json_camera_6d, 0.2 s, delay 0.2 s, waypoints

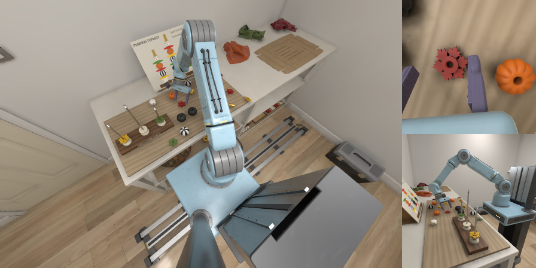R -154 -227 844, -23 82 52, -91 -38 19, 66. Camera 703, 0 -46 -89
{"arm": {"position": [-0.154, -0.227, 0.844], "rotation": [-0.352, 0.423, -0.835, -0.906, -0.378, 0.191], "gripper": 0.066}}

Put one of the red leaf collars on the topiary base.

{"arm": {"position": [-0.152, -0.213, 0.868], "rotation": [-0.352, 0.424, -0.835, -0.906, -0.378, 0.190], "gripper": 0.066}}
